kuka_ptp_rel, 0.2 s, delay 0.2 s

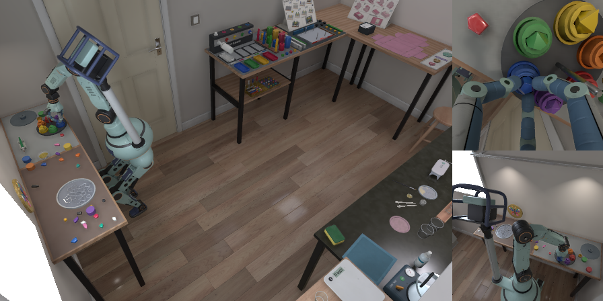R joints 47 -7 133 19 39 21, 237 -231 60, 15 -6 -99, 15 -98 8, 17, tips 0 -18 145, 14 7 145, -14 9 145. Torso joints 152. Base. Camera 294 1712 1411, -42 -56 -71, -80 59 1

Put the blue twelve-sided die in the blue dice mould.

PTP_REL {A1 0.37, A2 -1.39, A3 -1.25, A4 -0.97, A5 2.85, A6 0.70}
GRIP(40.2)
SET_thumb({thumb_x 0.0, thumb_y -1.6, thumb_z 0.0})
SET_index({index_x 1.6, index_y 0.8, index_z -0.4})
SET_middle({middle_x -2.4, middle_y 1.5, middle_z 0.2})
